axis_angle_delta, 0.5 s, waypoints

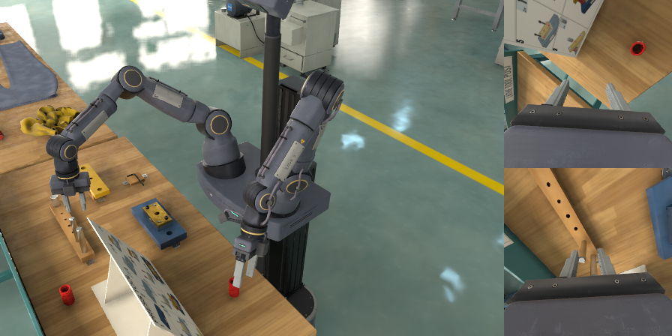R 603 -235 147, 3 2 -100, -88 47 -2, 35. L 398 363 181, 38 18 -91, -84 -33 -42, 70. Base. Camera 911 948 1087, -55 -60 -58, -75 66 2

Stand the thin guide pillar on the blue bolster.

right position: 2.6 1.2 0.7; rotation: -0.37 0.62 -0.69 3.5
left position: 0.0 0.0 0.0
base: 0.0 0.0 0.0
